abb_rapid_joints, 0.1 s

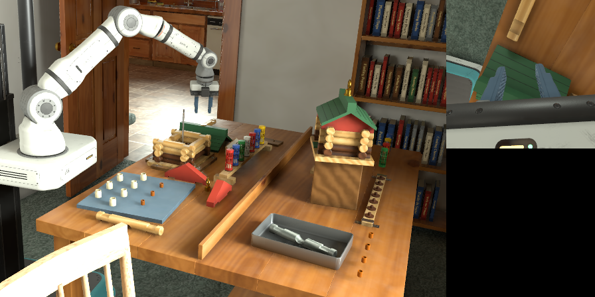R joints -49 43 75 11 57 111, 468 527 119, -6 18 -98, 92 39 1, 44. Torso joints 417. Base. Camera 1018 -1492 654, -21 93 -32, 97 24 6
MoveAbsJ [-49.1,42.8,75.2,11.4,57.0,110.6], vmax, fine, tool0;
g_MoveTo 43.5;
Set_torso [416.6];
Set_base [0.0,0.0,0.0];

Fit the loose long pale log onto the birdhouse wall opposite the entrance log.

MoveAbsJ [-51.9,45.4,71.0,10.8,55.4,123.6], vmax, fine, tool0;
Set_base [0.1,0.0,0.0];
